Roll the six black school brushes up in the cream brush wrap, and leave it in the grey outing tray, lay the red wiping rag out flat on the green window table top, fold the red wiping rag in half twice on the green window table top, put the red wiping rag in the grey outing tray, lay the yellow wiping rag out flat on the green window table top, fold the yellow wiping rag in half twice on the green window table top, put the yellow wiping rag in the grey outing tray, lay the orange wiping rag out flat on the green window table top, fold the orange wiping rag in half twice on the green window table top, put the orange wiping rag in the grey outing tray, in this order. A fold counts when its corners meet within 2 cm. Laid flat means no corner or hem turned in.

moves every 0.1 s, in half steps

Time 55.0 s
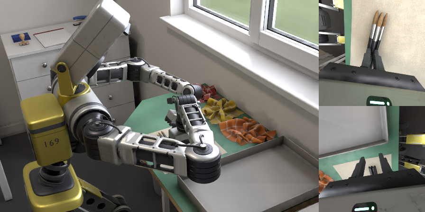C530 R513704511500600500410500456040e520649439 L499715550462591481581542540010e464660606

hold
L500498500500500500500
hold
hold
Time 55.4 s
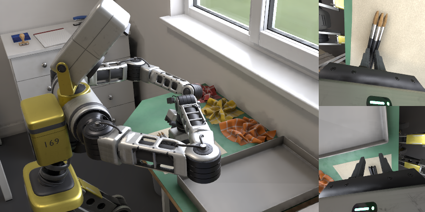C530 R513704511500600500410500456040e520649439 L499714550462591481581542540014e464660606

hold
L501484504
L503470510
L509462522501500496500
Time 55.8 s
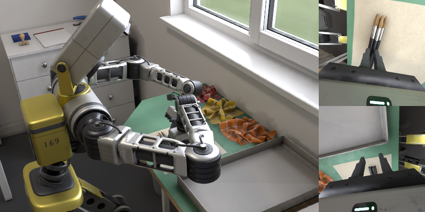C530 R513704511500600500410500456040e520649439 L500710551462591481581542540014e464659607

L514462534503500492500
L517466548505498491500
L520472560506498489503
L525478568506498487500
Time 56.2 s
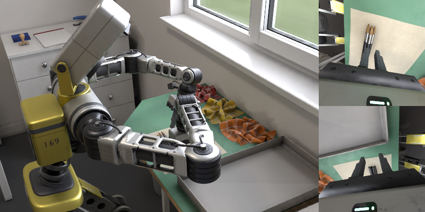C530 R513704511500600500410500456040e520649439 L503703562469594484584534542017e461654611

L527482575506498487500
L527490581508498488500
L530496584508498488504e478482526
L530500584506500487500
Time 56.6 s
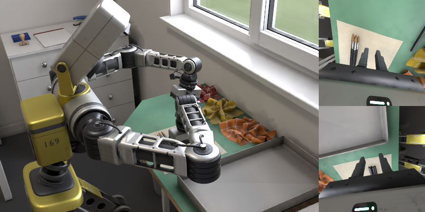C530 R513704511500600500410500456040e520649439 L510701580478597489586524545021e457651617

L532504587506500487500
L530510586506498487500
L530516584506498487500
L528520579508498488500
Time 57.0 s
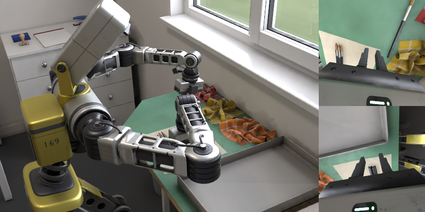C530 R513704511500600500410500456040e520649439 L516704598487599493587515547021e454650621

L527524575509498486500
L525528570507498486500
L521534562506498487500
L517538548506500489500
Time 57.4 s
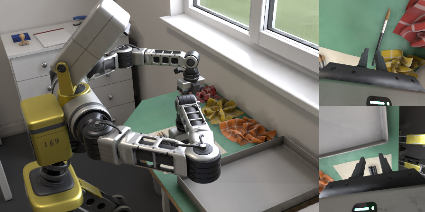C530 R513704511500600500410500456040e520649439 L521710612496600498587504548021e451653623

L514540539505500491500
L509540524e496512501
L506536515e499508497
L502522505501500498500
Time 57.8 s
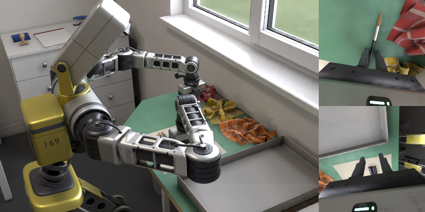C530 R513704511500600500410500456040e520649439 L522718617499600500588501548021e451656623

hold
hold
hold
L500500500500500500496
hold
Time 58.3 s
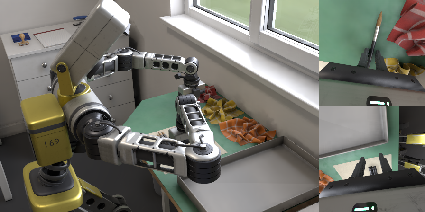C530 R513704511500600500410500456040e520649439 L522718617500600500588500548018e451656623

L500502500500500500496
L500500500500500500496
L500500500500500500496
hold
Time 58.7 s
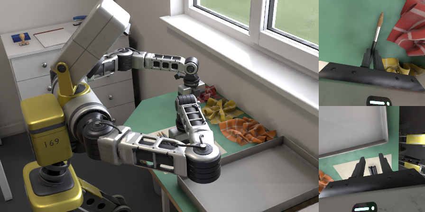C530 R513704511500600500410500456040e520649439 L522718617500600500588500548010e451656623

L500500500500500500497
hold
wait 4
L499486496
L498470489
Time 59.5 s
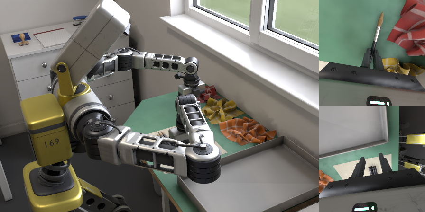C530 R513704511500600500410500456040e520649439 L522718616500600500588500548010e451656623

L493462478
L486462466
L482466454
L481470445499502502500
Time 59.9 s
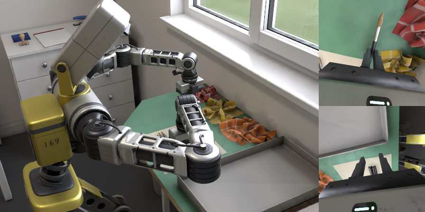C530 R513704511500600500410500456040e520649439 L520710610500600500588500548010e449652625

L478476435
L474480428500502500500
L471484425500502500500
L472488421e508490494
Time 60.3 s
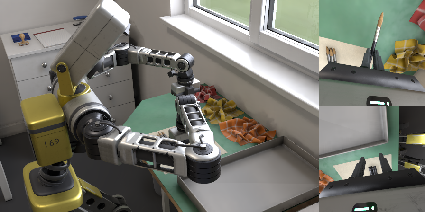C530 R513704511500600500410500456040e520649439 L514705595500600500588500547010e449651625

L471492418e512492489
L470494416500502500500e515494486
L469500418e518498483
L469502418499502502500
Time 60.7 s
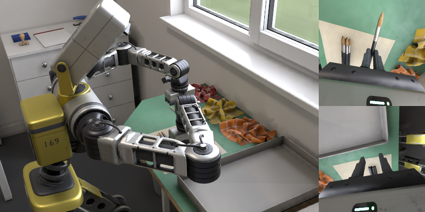C530 R513704511500600500410500456040e520649439 L508704577500600501589500546010e452649622

L470506422
L473510425
L475514430498502499500
L478518435
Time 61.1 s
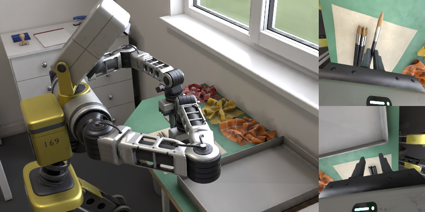C530 R513704511500600500410500456040e520649439 L502706561500600500589500545010e457651617

L479522444500502500500
L482526454
L488528466
L493528478
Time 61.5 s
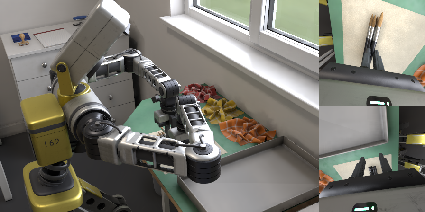C530 R513704511500600500410500456040e520649439 L499711551500600500590500544010e461654612

L495520490
hold
hold
L502500501500500500504
